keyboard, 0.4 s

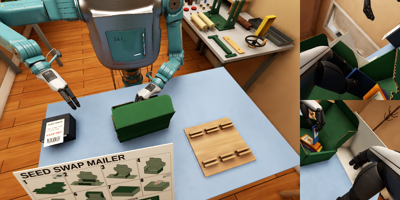R -327 485 342, 15 98 -15, 68 -21 -70, 91, tips 15 -6 124, 21 99 125, 4 100 126. L -55 563 336, -36 79 -49, 47 61 64, 0, tips 16 -39 124, 19 -55 126, 4 -54 125. Base. Camera 667, 0 82 57, 100 0 0

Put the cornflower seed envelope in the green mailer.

L> a2 f17 s2 i6 l4 z2 thumb -3 22 8 index 0 -15 5 middle -1 -8 3
